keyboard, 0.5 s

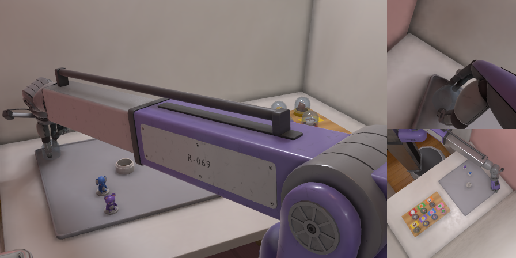R -401 573 1068, 0 100 0, -20 0 98, 44, tips 16 15 122, 23 74 123, 6 74 123, -8 31 75, -17 32 66. Base. Camera 605, 0 43 90, 100 0 0

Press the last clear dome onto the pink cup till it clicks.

> d66 r30 w14 e1 x16 middle 0 -1 -1 ring 0 -1 -4 little 0 -1 -6
